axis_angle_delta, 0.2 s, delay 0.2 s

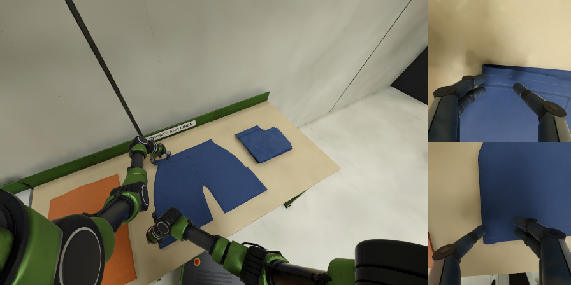R 226 256 859, 8 5 -100, 52 -85 0, 46, tips 0 -32 146, 12 31 147, -12 31 147. L 631 371 859, 7 4 -100, 52 -85 0, 46, tips 0 32 146, 12 -31 147, -12 -31 147. Base. Head 4 53. Camera 109 9 1769, 60 5 -80, 8 -100 0

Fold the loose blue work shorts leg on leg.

right position: -0.1 0.3 -0.2; rotation: -0.14 0.93 0.34 0.7; gripper: 4.6; thumb: 0.0 0.0 0.0; index: 0.0 0.0 0.0; middle: 0.0 0.0 0.0
left position: 0.2 -0.1 -0.2; rotation: -0.01 -0.61 0.79 0.2; gripper: 4.6; thumb: 0.0 0.0 0.0; index: 0.0 0.0 0.0; middle: 0.0 0.0 0.0
base: 0.0 0.0 0.0
